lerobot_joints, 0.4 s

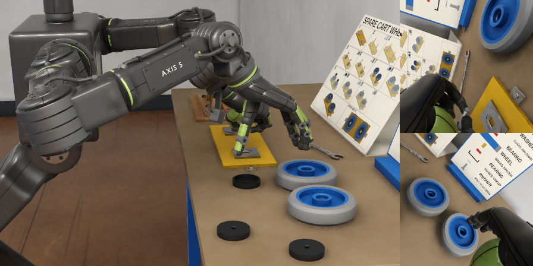R joints 109 88 -91 117 89 -71 15, 418 -376 128, 0 -1 -100, 97 25 0, 96, tips 15 -12 123, 21 106 124, 4 106 125, -13 107 122, -28 104 102. L joints 97 -18 -96 80 59 -115 76, 428 -94 63, 2 58 -82, -100 3 0, 0, tips 17 -36 106, 19 -54 108, 7 -45 63, -10 -42 56, -22 -42 51. Torso joints 333. Base. Camera 200 -1458 508, 8 95 -31, 100 -9 -2
{"right_j1.pos": 109.3, "right_j2.pos": 88.4, "right_j3.pos": -90.9, "right_j4.pos": 117.2, "right_j5.pos": 89.0, "right_j6.pos": -70.7, "right_j7.pos": 15.5, "right_grip.pos": 100, "right_thumb_x.pos": 14.9, "right_thumb_y.pos": -12.0, "right_thumb_z.pos": 123.1, "right_index_x.pos": 21.1, "right_index_y.pos": 105.7, "right_index_z.pos": 124.2, "right_middle_x.pos": 3.9, "right_middle_y.pos": 106.3, "right_middle_z.pos": 125.3, "right_ring_x.pos": -12.5, "right_ring_y.pos": 106.7, "right_ring_z.pos": 121.6, "right_little_x.pos": -28.2, "right_little_y.pos": 104.4, "right_little_z.pos": 102.2, "left_j1.pos": 96.6, "left_j2.pos": -17.8, "left_j3.pos": -96.1, "left_j4.pos": 79.7, "left_j5.pos": 59.5, "left_j6.pos": -115.3, "left_j7.pos": 76.3, "left_grip.pos": 0, "left_thumb_x.pos": 17.4, "left_thumb_y.pos": -36.2, "left_thumb_z.pos": 105.6, "left_index_x.pos": 18.9, "left_index_y.pos": -53.7, "left_index_z.pos": 107.6, "left_middle_x.pos": 6.6, "left_middle_y.pos": -44.6, "left_middle_z.pos": 62.5, "left_ring_x.pos": -9.9, "left_ring_y.pos": -41.6, "left_ring_z.pos": 56.5, "left_little_x.pos": -21.7, "left_little_y.pos": -41.8, "left_little_z.pos": 51.1, "t1.pos": 332.6, "forward.pos": 0.0, "left.pos": 0.0, "turn_left.pos": 0.0}

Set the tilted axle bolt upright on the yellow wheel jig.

{"right_j1.pos": 109.3, "right_j2.pos": 88.4, "right_j3.pos": -90.8, "right_j4.pos": 117.3, "right_j5.pos": 88.9, "right_j6.pos": -70.7, "right_j7.pos": 15.5, "right_grip.pos": 100, "right_thumb_x.pos": 14.9, "right_thumb_y.pos": -12.0, "right_thumb_z.pos": 123.1, "right_index_x.pos": 21.1, "right_index_y.pos": 105.6, "right_index_z.pos": 124.2, "right_middle_x.pos": 3.9, "right_middle_y.pos": 106.3, "right_middle_z.pos": 125.3, "right_ring_x.pos": -12.6, "right_ring_y.pos": 106.7, "right_ring_z.pos": 121.6, "right_little_x.pos": -28.2, "right_little_y.pos": 104.3, "right_little_z.pos": 102.2, "left_j1.pos": 96.1, "left_j2.pos": -15.2, "left_j3.pos": -94.5, "left_j4.pos": 83.5, "left_j5.pos": 59.1, "left_j6.pos": -115.2, "left_j7.pos": 79.8, "left_grip.pos": 0, "left_thumb_x.pos": 17.9, "left_thumb_y.pos": -41.6, "left_thumb_z.pos": 103.3, "left_index_x.pos": 20.0, "left_index_y.pos": -47.9, "left_index_z.pos": 104.3, "left_middle_x.pos": 6.6, "left_middle_y.pos": -44.6, "left_middle_z.pos": 62.4, "left_ring_x.pos": -10.0, "left_ring_y.pos": -42.3, "left_ring_z.pos": 55.8, "left_little_x.pos": -20.9, "left_little_y.pos": -40.9, "left_little_z.pos": 51.5, "t1.pos": 332.4, "forward.pos": -0.1, "left.pos": 0.1, "turn_left.pos": 0.0}
